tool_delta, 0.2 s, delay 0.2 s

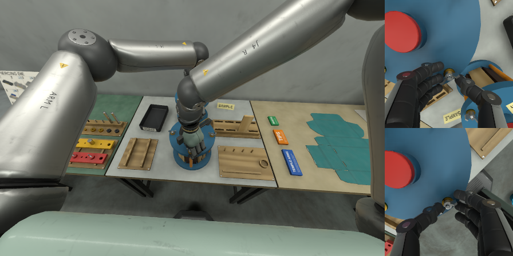R -5 480 272, 1 100 0, 67 -1 -74, 19, tips 0 -19 145, 23 17 146, 0 17 147, -23 17 146. L 7 482 463, 0 100 0, -66 0 75, 20, tips 0 20 145, 23 -17 146, 0 -18 146, -23 -17 146. Base. Camera 680, 0 78 63, 100 0 0

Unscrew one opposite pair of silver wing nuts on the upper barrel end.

R499500492500500559497t500501499i500500500m500499499r500500500 L501499491500500559497t500497499i500500501m500500501r500500501 B500500500
